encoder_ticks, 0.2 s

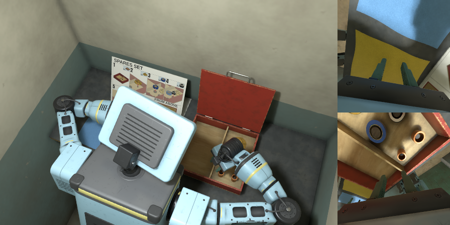R joints 107 74 -86 134 -80 80 99, 331 -258 134, -12 25 -96, -65 -76 -12, 40. L joints 99 48 -92 130 75 -87 2, 358 178 58, 0 0 -100, 99 15 0, 40. Torso joints 435. Base. Camera -157 -348 1591, 40 24 -88, 38 -92 -8
3268,2885,1064,3574,1139,2963,3175,40,3179,2592,1005,3532,2903,1058,2065,40,435,0,0,2048

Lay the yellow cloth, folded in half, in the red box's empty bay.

3277,2840,1059,3575,1134,2973,3118,41,3186,2597,979,3544,2890,1074,1995,40,435,0,0,2048
